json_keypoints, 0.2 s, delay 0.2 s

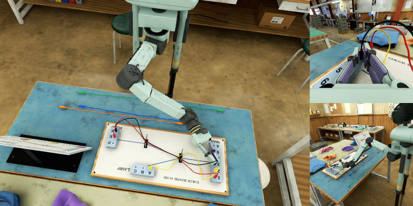R 823 369 873, 81 58 -11, 58 -81 0, 11. Base. Camera 1247 90 1860, -58 -3 -82, -14 99 5
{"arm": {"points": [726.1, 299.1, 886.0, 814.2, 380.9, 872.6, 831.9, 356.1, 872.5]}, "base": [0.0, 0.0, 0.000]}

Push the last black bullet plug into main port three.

{"arm": {"points": [726.0, 299.2, 885.5, 809.8, 387.1, 872.6, 836.3, 350.0, 872.4]}}
